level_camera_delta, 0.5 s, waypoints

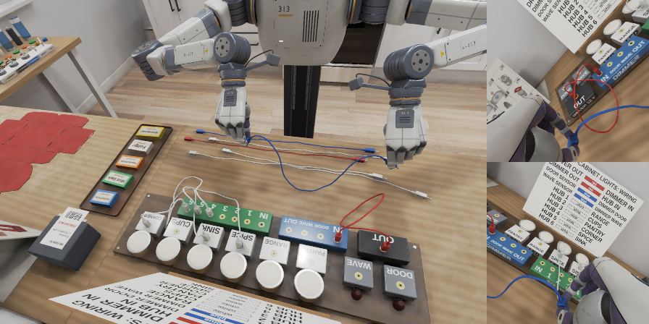R -51 489 501, 13 99 -5, -26 -2 -96, 3, tips 16 34 123, 16 59 125, 6 45 62, -10 43 56, -22 42 51. L 301 526 421, 16 99 -5, 29 0 96, 1, tips 15 -36 124, 16 -58 125, 6 -45 62, -10 -43 55, -22 -42 51. Base. Camera 1485, -9 75 65, 99 12 0

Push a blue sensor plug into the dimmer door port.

R621498444490500468498t501508498i501492498m500499500r500500500l501499501 L505481477509499531499t502483494i503517493m500500500r500500500l500500500 B500500500
